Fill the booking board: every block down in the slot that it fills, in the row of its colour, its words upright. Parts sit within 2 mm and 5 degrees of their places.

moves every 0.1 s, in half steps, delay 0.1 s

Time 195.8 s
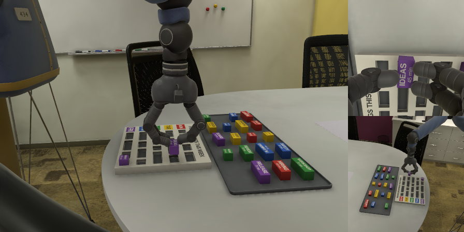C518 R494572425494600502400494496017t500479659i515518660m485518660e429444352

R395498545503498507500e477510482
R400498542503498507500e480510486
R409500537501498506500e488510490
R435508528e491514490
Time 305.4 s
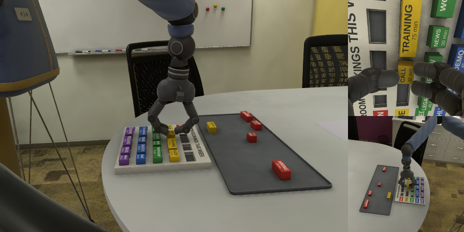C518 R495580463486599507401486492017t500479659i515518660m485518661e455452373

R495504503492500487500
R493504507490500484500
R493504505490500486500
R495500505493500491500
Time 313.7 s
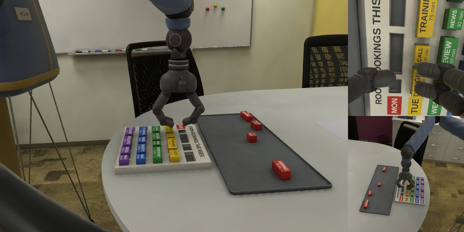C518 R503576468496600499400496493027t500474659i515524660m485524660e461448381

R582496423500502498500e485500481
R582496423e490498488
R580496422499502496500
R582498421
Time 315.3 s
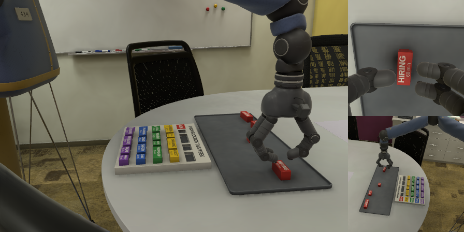C518 R562578410499600501400499497027t500474659i515524660m485524660e463452384

hold
hold
hold
R497508504
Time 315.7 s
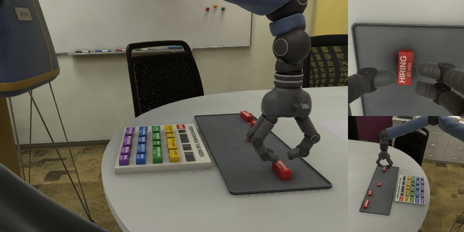C518 R562578410500600500400500497027t500474659i515524660m485524660e463452384

R497520504500502500500
R499522504
R500518502t500506500i500496500m500496500
R498510502t500507500i500495500m500495500
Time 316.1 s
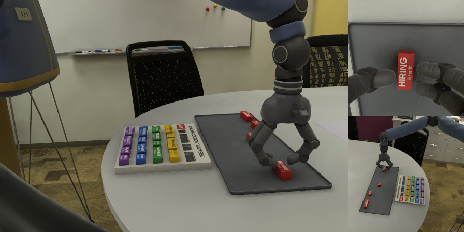C518 R562582411500600500400500498027t500474659i515524660m485524660e464454384

Ri500495500
R498498502t500499500i500495500m500495500
Rt500499499i500499500m500499500
Rt500501498i500499499m500499499
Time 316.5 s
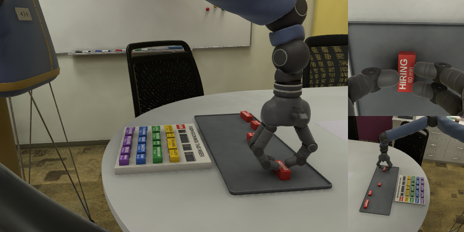C518 R562584411500600500400500498018t500479659i515519660m485519660e464455384

Ri500499499
Rt500503499i500498499m500498499
hold
R498496502
R498486502
R496472501
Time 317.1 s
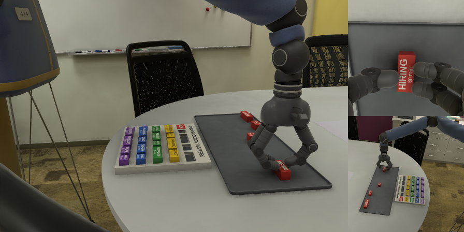C518 R562583411500600500400500498017t500479658i515519660m485519659e464455384

R485452506
R467440513500498502500
R439450524501498504500
R417470535501498506500
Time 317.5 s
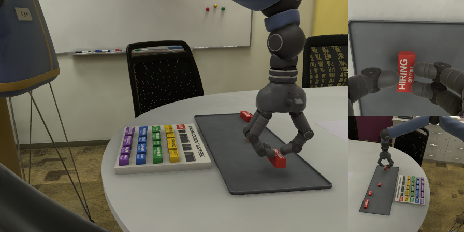C518 R558574412499600500400499497017t500479658i515519660m485519659e461450381

R405488537501498506500e469492464
R402494538503496509500e469490466
R402496538503496509500
R404496541503498509500
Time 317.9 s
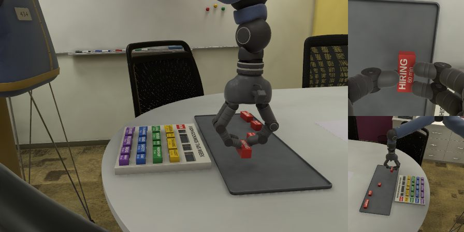C518 R538572420495600501400495495017t500479658i515519660m485519659e453446373

R402498542503498509500
R402498540503498509500
R409500535503498507500e477504478
R420502531503498507500
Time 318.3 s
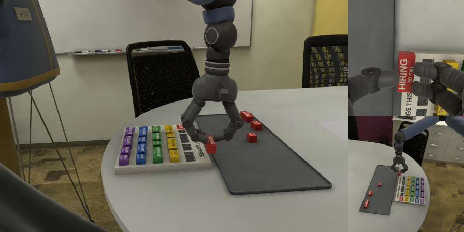C518 R518572428491600502401491494017t500479658i515519660m485519659e447446366

R445506523501498506500
R469510515
R488508508
hold
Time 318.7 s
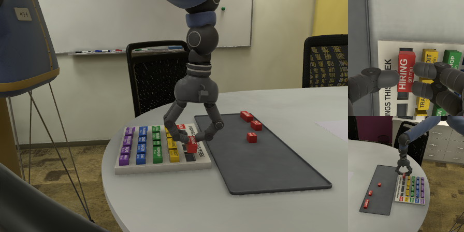C518 R508574432488599503401488493017t500479658i515519660m485519659e444447363

R498498502
hold
R497498504
R497508504
R495518503
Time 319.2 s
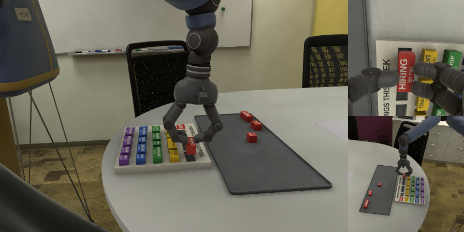C518 R508575432488599503401488493017t500479658i515519660m485519659e444447363

R495518503500502500500
R498512502
R500506502
R500504502
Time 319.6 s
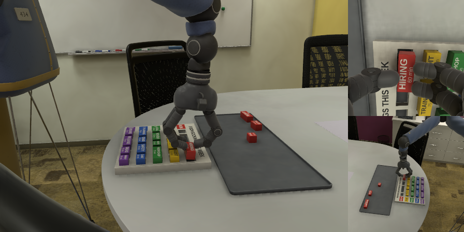C518 R508579432488599503401488493017t500479658i515519660m485519659e445450363

R500504500
hold
R498502500499500494500
R495504503496500487500
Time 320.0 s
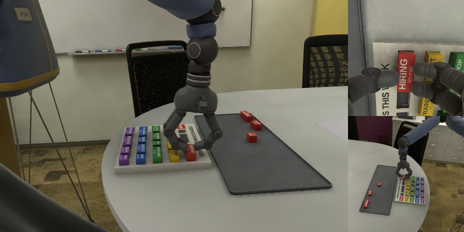C518 R508580432488599503401488493017t500479658i515519660m485519659e445450363

R491504505494500485500
R493502505496498485500
R495500503
R498500502
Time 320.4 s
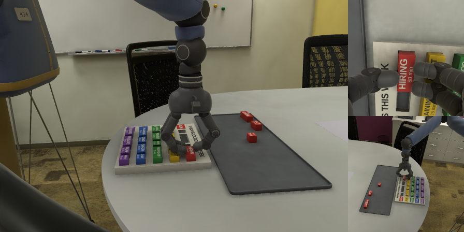C518 R507581432498600500400498493017t500479658i515519660m485519659e442451361

hold
hold
Rm500499500
R498498502t500501500i500499500
Rt500499500i500501500m500501500
